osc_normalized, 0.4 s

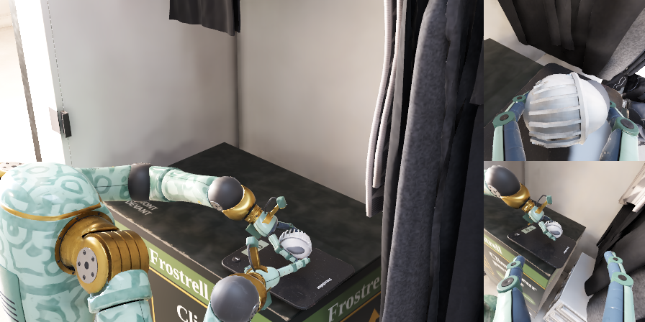R 242 -357 1046, 88 37 -30, 46 -82 34, 83, tips 0 -50 96, 0 49 97. L 404 -261 955, 40 -72 -56, -87 -49 0, 65, tips 0 40 96, 0 -36 97. Camera -409 -963 1691, 61 64 -46, 72 -70 -2

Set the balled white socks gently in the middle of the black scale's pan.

[0.000, 0.000, 0.000, 0.000, 0.000, 0.000, -1.00, 0.000, 0.000, 0.000, 0.000, 0.000, 0.000, 0.010, -0.011, -0.068, 0.000, 0.000, 0.000, -0.21, 0.000, 0.000, 0.000, 0.000, 0.000, 0.000]
